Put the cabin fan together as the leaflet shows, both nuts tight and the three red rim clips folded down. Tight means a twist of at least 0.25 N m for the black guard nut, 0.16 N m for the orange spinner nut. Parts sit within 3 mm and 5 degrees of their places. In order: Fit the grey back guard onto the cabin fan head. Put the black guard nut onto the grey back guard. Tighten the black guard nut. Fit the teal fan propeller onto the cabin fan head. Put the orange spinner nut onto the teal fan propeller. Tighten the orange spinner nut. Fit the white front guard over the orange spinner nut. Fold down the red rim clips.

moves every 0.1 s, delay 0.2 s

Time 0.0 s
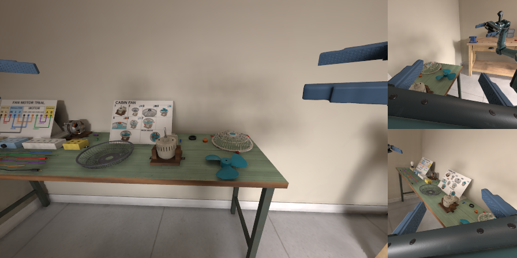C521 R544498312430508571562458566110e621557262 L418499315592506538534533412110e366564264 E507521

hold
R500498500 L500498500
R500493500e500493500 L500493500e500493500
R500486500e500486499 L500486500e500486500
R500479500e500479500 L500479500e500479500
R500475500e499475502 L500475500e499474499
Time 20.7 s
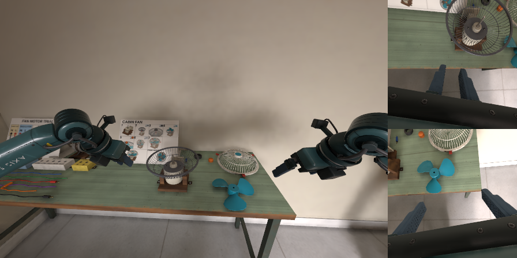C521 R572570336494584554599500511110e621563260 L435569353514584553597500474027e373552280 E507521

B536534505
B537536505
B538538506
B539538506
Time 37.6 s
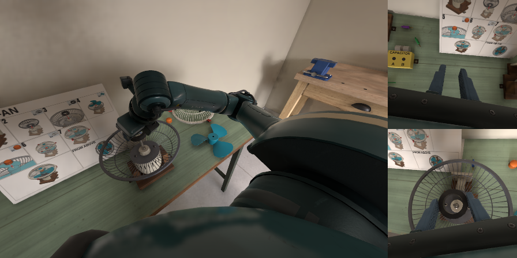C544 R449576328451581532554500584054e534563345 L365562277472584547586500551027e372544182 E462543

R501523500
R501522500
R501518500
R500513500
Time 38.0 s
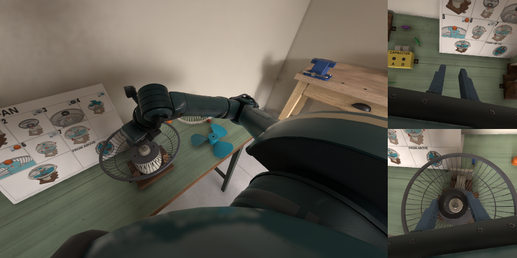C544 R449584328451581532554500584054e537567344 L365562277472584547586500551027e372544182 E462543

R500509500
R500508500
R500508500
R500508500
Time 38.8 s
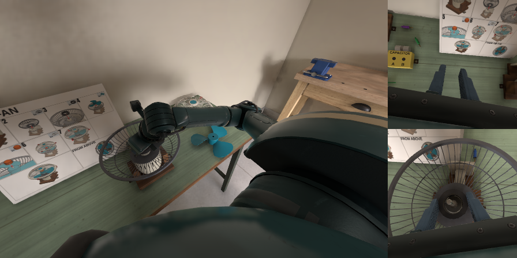C544 R450593328451581532554500584054e540571342 L365562277472584547586500551027e372544182 E462543

R500506500
hold
hold
R500501501500500500517
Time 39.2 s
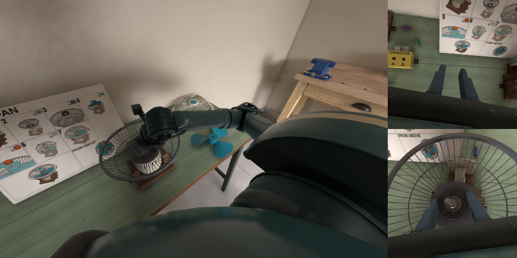C544 R450596327451581532554500584054e541572342 L365562277472584547586500551027e372544182 E462543

hold
hold
hold
R500500500499500499500
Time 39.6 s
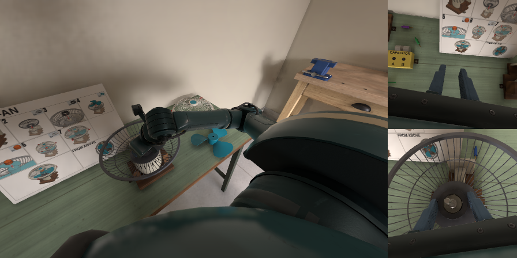C544 R450596328451581531554500584063e541572342 L365562277472584547586500551027e372544182 E462543

R500501500496500494500
R501501499493500489500
R501501499491500486500
R501500499491500485500
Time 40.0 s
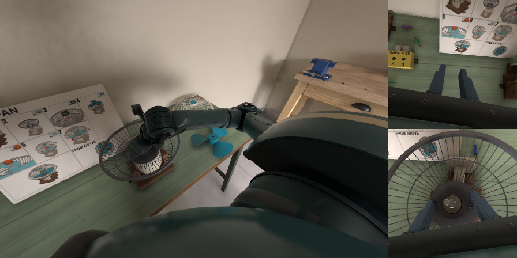C544 R450597328454584529554500584071e540572342 L365562277472584547586500551027e371544182 E462543

R501500499491500486500
R501500498491500486500e481486504
R501500498491500486500e482480505
R502499499491500486500e484479505
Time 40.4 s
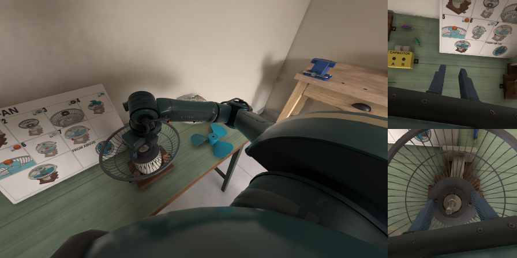C544 R450597327473595517554500584071e531569343 L365562277472584547586500551027e372544182 E462543

R502499499491500486500e484479504
R502499499492497486500e484479503
R500499499496481491500e492473505
R500500500499463497500
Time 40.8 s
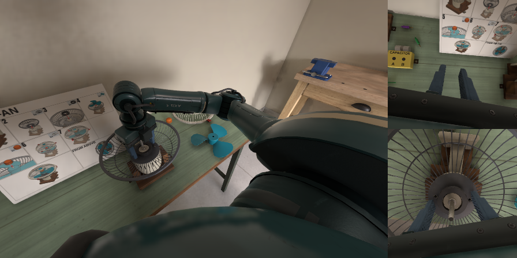C544 R451597327494600504554500584071e524560345 L365562277472584547586500551027e371544182 E462543

R501500501500455500500e503487503
R500500500500453500500
R499499500500453500500
R500500499499453500500
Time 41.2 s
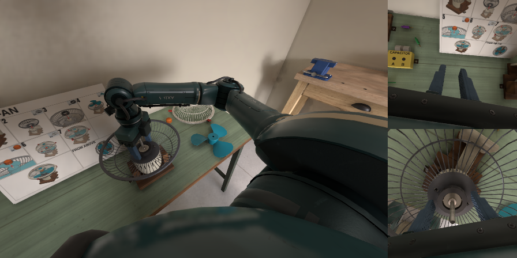C544 R451597327501600500512500599071e522552346 L365562277472584547586500551027e371544182 E462543

R500500500500454500500
R500500500500454500500
R500500500500453499500
R500500500500453499500
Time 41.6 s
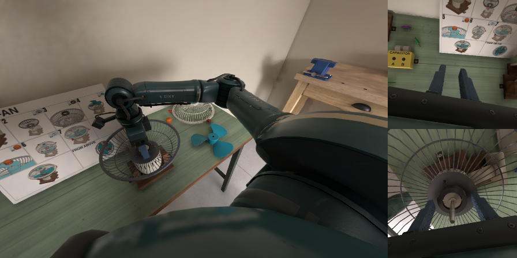C544 R451597327501600500446501584071e522550347 L365562277472584547586500551027e371544182 E462543

R500500500500453500500
R500500500500456500500
R500500500500473500500
R500500500500490500500
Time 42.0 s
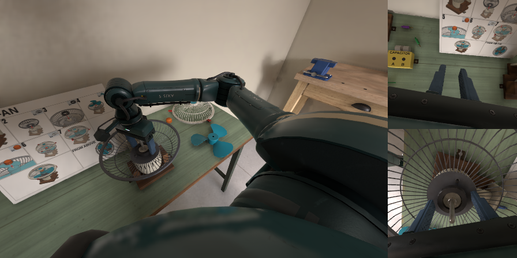C544 R451597327501600500404501529071e522549347 L365562277472584547586500551027e372544182 E462543

hold
hold
R500502500
R500504501500501500491
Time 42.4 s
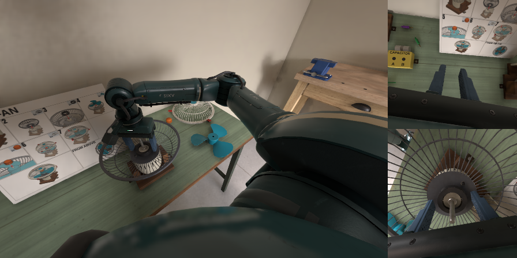C544 R451597327501600500400501504071e522549347 L365562277472584547586500551027e372544182 E462543

R500504501
hold
R500500499500500500491
hold
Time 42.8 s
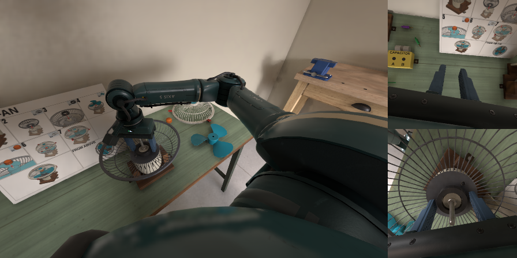C544 R451598327501600500400501505065e522549347 L365562277472584547586500551027e372544182 E462543

R500500500500500500491
hold
hold
R500500500500503500500
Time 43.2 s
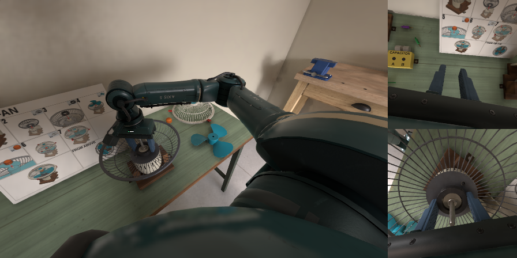C544 R451598327501600500400501505054e522549347 L365562277472584547586500551027e371544182 E462543

R500500500500522500500
R500500500500542500500
R500500500500551500500
R500500500500552501500
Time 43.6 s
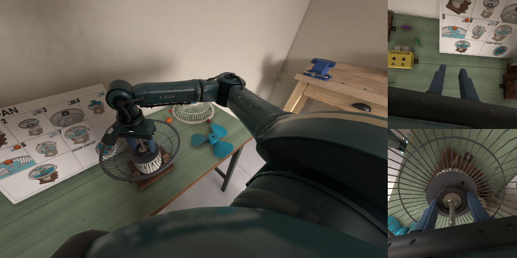C544 R451598327501600500402501518054e522549347 L365562277472584547586500551027e372544182 E462543

R500500500500553501500
R499500500500553501500
R499500500500553501500
R499500500501553501500
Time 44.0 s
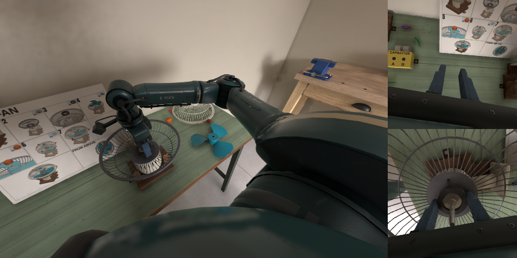C544 R451598327501600500442501582054e522551347 L365562277472584547586500551027e372544182 E462543

R499500501501553501500
R499499501501553501500
R499499501501553500500
R499499501501553500500
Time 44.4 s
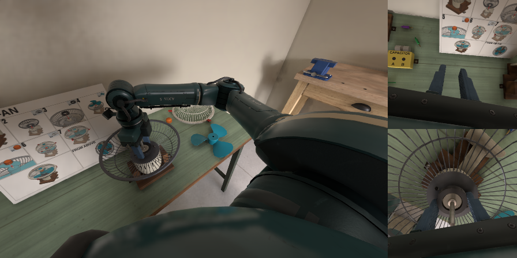C544 R451598327501600499508501600054e522553346 L365562277472584547586500551027e371544182 E462543

R499499501501553500500
R499499502501553500500
R500499502502553500500e500495501
R500499502502553500500e500490502
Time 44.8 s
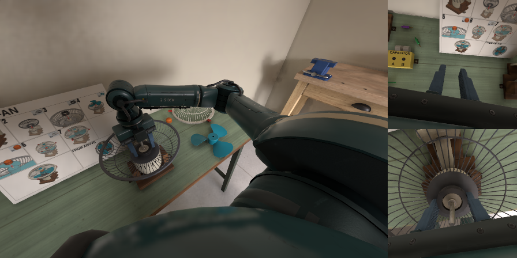C544 R451598326501600499582500557054e522555346 L365562277472584547586500551027e371544182 E462543

R500499502501554500500
R500499502501554500500
R500499502501553500500
R500499502501549500500
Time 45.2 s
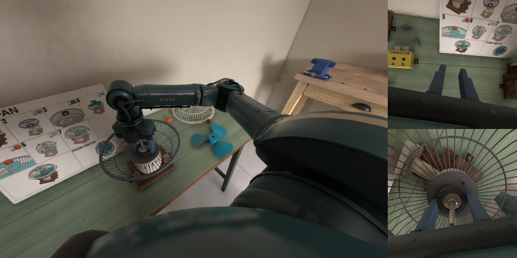C544 R451598326501600499598499482054e522554346 L365562277472584547586500551027e372544182 E462543

R501499502501531500500
R501499502501512500500
hold
hold
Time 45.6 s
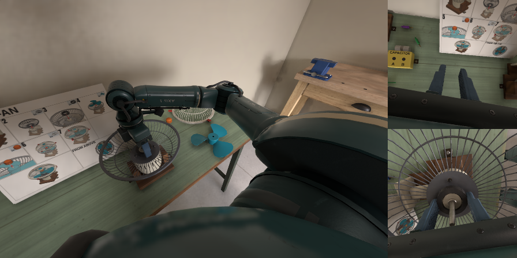C544 R451598326501600499567499426054e522556346 L365562277472584547586500551027e372544182 E462543

R501499502500500499511
hold
hold
hold
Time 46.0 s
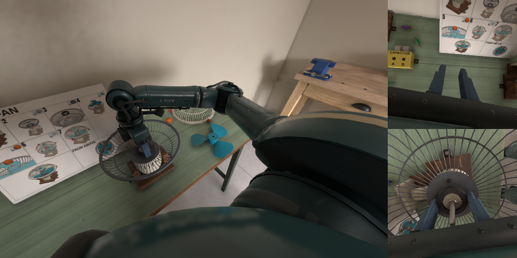C544 R451598327501600499565499424060e522556346 L365562277472584547586500551027e372544182 E462543

R500500499501496500500
R500500499500477500500
R500500500500457500500
R500500501500448500500
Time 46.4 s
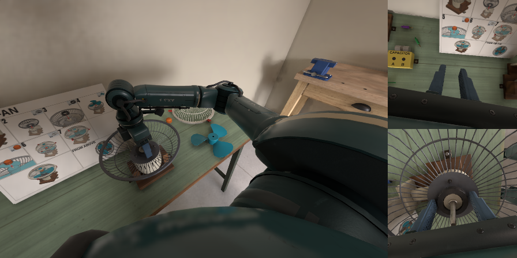C544 R451598327501600500567499426065e522555346 L365562277472584547586500551027e372544182 E462543

R500500500500446500500
R500500500500446500500
R500500500500446500500
R500500500500446499500
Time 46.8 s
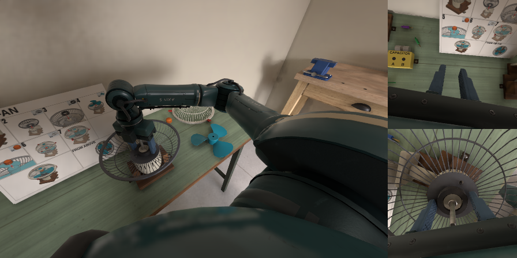C544 R451598327501600500597499477065e522554346 L365562277472584547586500551027e371544182 E462543

R500500500500446499500
R500500500499446500500
R500500500499446500500
R500500500500446500500
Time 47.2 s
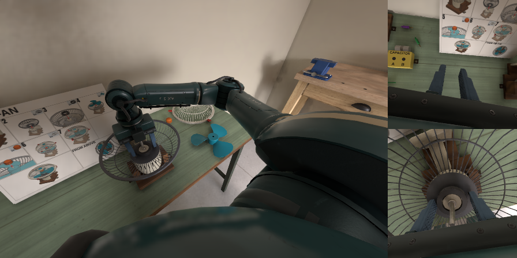C544 R451598327501600500584499554065e522552346 L365562277472584547586500551027e371544182 E462543

R500500500500446500500
R500499500500446500500
R500499500500446500500
R500500500500446499500
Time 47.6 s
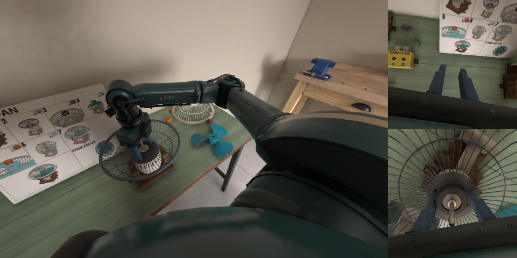C544 R451598327501600500509500600065e522551347 L365562277472584547586500551027e372544182 E462543

R500500500500446499500
R500500500500446500500
R500500500500446500500
R500500500500446500500
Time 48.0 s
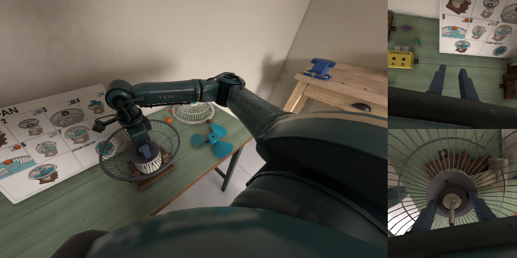C544 R451598327501600500434501575065e522549347 L365562277472584547586500551027e372544182 E462543

R500500500499446499500
R500500500500446499500
R500500500500446500500
R500500500500446500500
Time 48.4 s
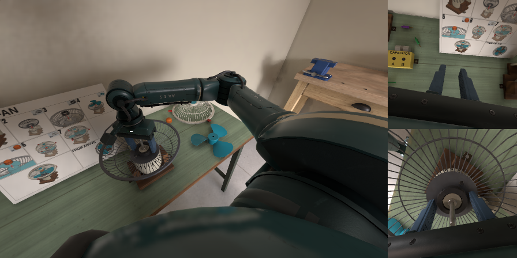C544 R451598327501600500401501515065e523548347 L365562277472584547586500551027e372544182 E462543

R500500500500446499500
R500500500500446499500
R500500500500450499500
R500500500500468500500
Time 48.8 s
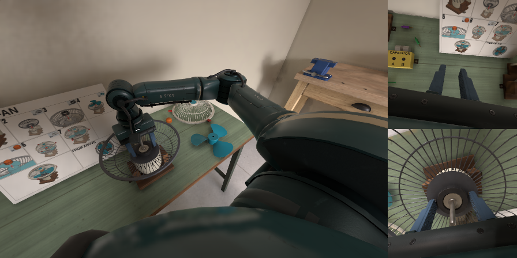C544 R451598327501600500427501431065e522547347 L365562277472584547586500551027e371544182 E462543

hold
hold
R500500500500500500491
hold
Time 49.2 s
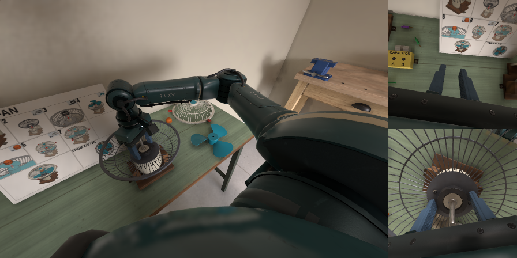C544 R451598327501600500468500405065e523546347 L365562277472584547586500551027e371544182 E462543

hold
R500500500500501500491
hold
hold
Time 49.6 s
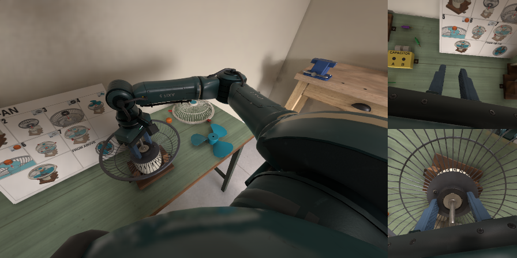C544 R451598327501600500468500405056e523546347 L365562277472584547586500551027e372544182 E462543

R500500501500504500500
R500500501500522500491e499497500
R500500501500542500500
R500500501500552500500
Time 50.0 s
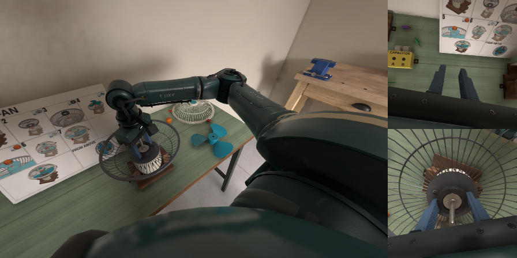C544 R451598327501600500467500406054e523547347 L365562277472584547586500551027e372544182 E462543

R500500501500555500500
R500500500500555501500
R500500500500555501500
R500500500500554501500
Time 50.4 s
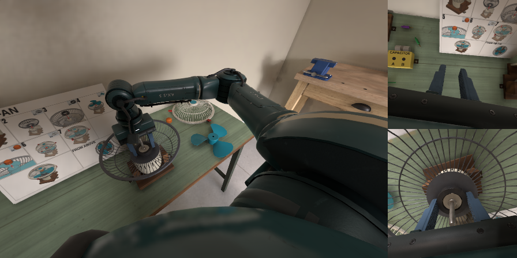C544 R451598327501600500419501441054e522547347 L365562277472584547586500551027e372544182 E462543

R500500500500554501500
R500500501501554501500
R500500501501554501500
R500499501501554501500
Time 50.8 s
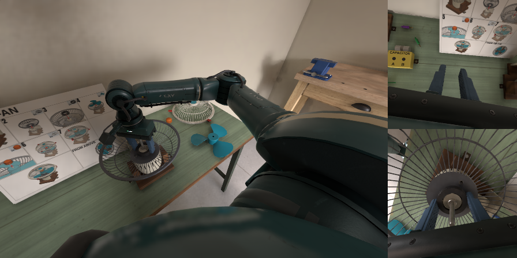C544 R451598327501600499404502528054e522548347 L365562277472584547586500551027e372544182 E462543

R500499501501555501500
R500499501501555501500
R500499501501554501500
R500499501501554501500e500499500
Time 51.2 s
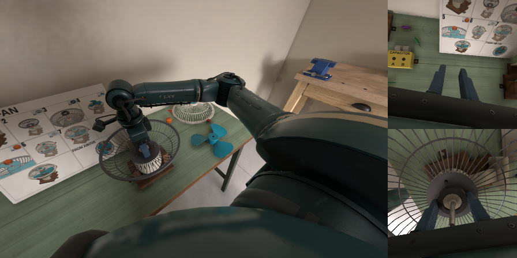C544 R451598327502600499454502589054e522549347 L365562277472584547586500551027e372544182 E462543

R500499501502554500500
R500499501502554500500
R500499501502554500500
R500499501502554500500
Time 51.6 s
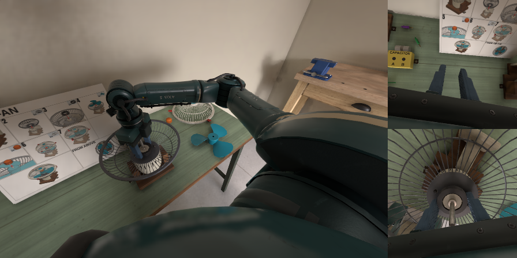C544 R451598327501600498532501595054e522550347 L365562277472584547586500551027e372544182 E462543

R500499501502555500500
R500499501501555500500
R500499501501554499500
R500499501501554499500
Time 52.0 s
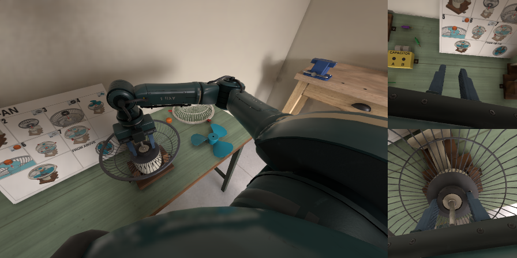C544 R451598327500600499586500551054e523552347 L365562277472584547586500551027e371544182 E462543

R500499501501554499500
R500499501501554499500
R500499501500551499500
R500499501500532500500
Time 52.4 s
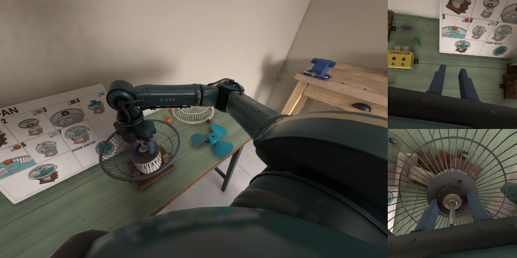C544 R451598327500600499593499463054e522554346 L365562277472584547586500551027e372544182 E462543

hold
R500498501500502499500
hold
hold
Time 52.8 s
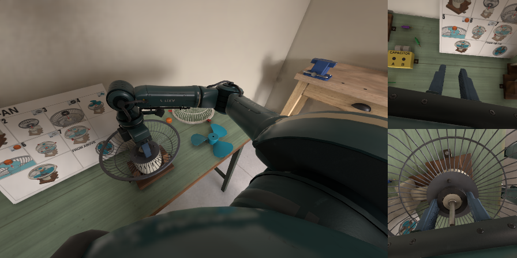C544 R451598327500600500566499424054e522555346 L365562277472584547586500551027e372544182 E462543

R500498501500499500511
hold
hold
hold
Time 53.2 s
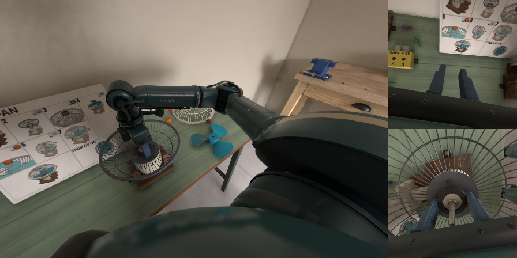C544 R451598327500600500565500424058e522555346 L365562277472584547586500551027e372544182 E462543

R501501499500496499500
R501501500500478499500
R500500500500458500500
R500500500500448500500
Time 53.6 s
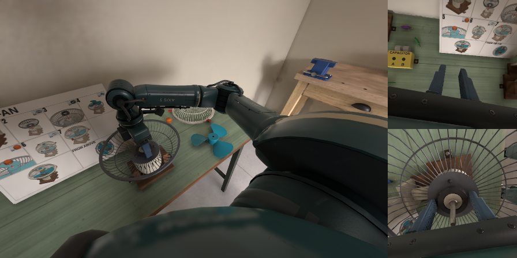C544 R451598327501600500566499425065e522555346 L365562277472584547586500551027e372544182 E462543

R500500500500446500500
R500500500500446499500
R500500500500446499500
R499500499500445500500
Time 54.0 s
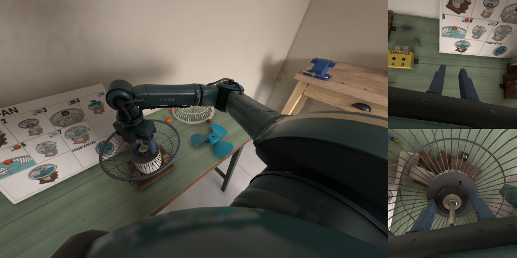C544 R451598327501600500597499476065e522554346 L365562277472584547586500551027e371544182 E462543

R500500500499446500500
R500500500500446500500
R500500500500446500500
R500500500500446500500
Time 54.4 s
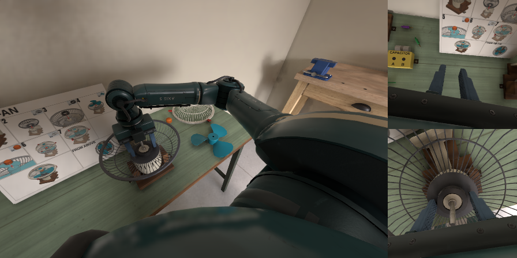C544 R451598327501600500578499562065e522552347 L365562277472584547586500551027e371544182 E462543

R500500500500446499500
R500500500500446499500
R500499500500446500500
R500499500499446500500
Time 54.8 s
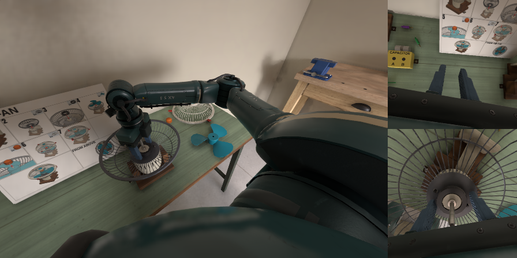C544 R451598327501600500510500600065e522550347 L365562277472584547586500551027e371544182 E462543

R500500500499446499500
R500500500500446500500
R500500500500446500500
R500500500500446500500
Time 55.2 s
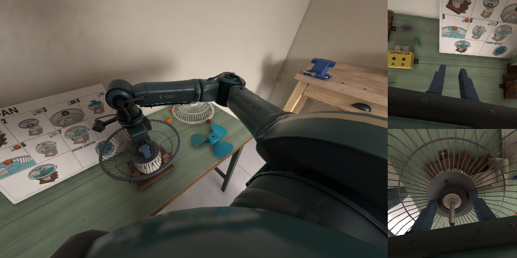C544 R451598327501600499435501576065e522549347 L365562277472584547586500551027e371544182 E462543

R500500500500446500500
R500500500500446499500
R500500500500446499500
R500500500500446500500
